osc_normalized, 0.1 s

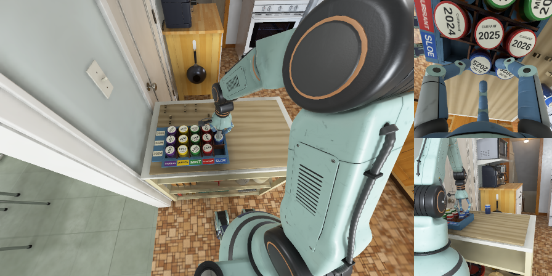R 417 117 117, 0 0 -100, 96 -27 0, 51, tips 0 -34 146, 29 17 147, -29 17 146. Base. Head -4 58. Camera 41 205 684, 53 -4 -85, -7 -100 0

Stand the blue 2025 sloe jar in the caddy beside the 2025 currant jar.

[0.132, -0.042, 0.023, 0.000, -0.016, 0.013, 0.19, 0.000, 0.000, 0.000, 0.000, 0.000, 0.000, 0.000, 0.000, 0.000, 0.000, 0.000, 0.000, 0.000, 0.000]
